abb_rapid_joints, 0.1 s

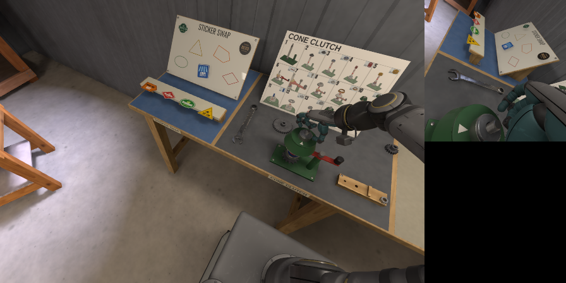R joints 69 18 80 111 19 46 -63, 443 115 989, -5 4 -100, 51 86 1, 29, tips 13 11 90, 13 68 91, 5 37 62. Torso joints 500. Base. Camera 1 194 1459, 48 28 -83, 50 -87 0
MoveAbsJ [69.4,18.3,79.6,110.9,18.6,45.9,-62.9], vmax, fine, tool0;
g_MoveTo 28.5;
Set_thumb [12.5,11.1,90.4];
Set_index [13.4,67.8,91.4];
Set_middle [5.0,36.6,61.9];
Set_torso [499.8];
Set_base [0.0,0.0,0.0];

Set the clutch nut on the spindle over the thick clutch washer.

MoveAbsJ [73.3,15.4,81.6,110.3,20.4,46.7,-61.5], vmax, fine, tool0;
g_MoveTo 28.4;
Set_thumb [12.4,10.9,90.2];
Set_index [13.4,67.8,91.3];
Set_middle [5.0,36.6,62.1];
Set_base [0.0,-0.1,0.0];
